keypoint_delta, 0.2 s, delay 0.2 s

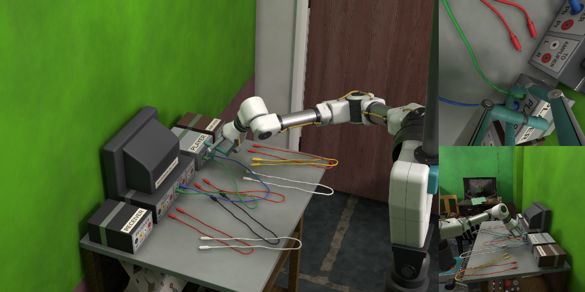R -43 1408 1998, -51 83 24, -75 -56 35, 33, tips 0 53 154, 8 -1 198, -8 0 198. Base. Camera 1454, -1 56 83, 100 1 0

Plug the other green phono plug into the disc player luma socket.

R491500503503502499496497502i483501494m516501495 B500500500
